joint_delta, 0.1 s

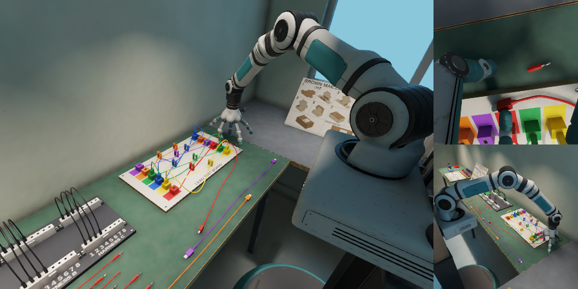R joints 35 65 71 2 45 -146, 593 -366 802, 0 2 -100, -35 94 2, 114, tips 0 -28 146, 111 -36 129, 69 94 130, -29 40 147, -110 -36 130. Torso joints 735. Base. Camera 162 532 1367, 41 -74 -54, -85 -52 7

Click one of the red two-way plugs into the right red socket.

R500502499500498500500i501501500m500500499r500500500l499500499
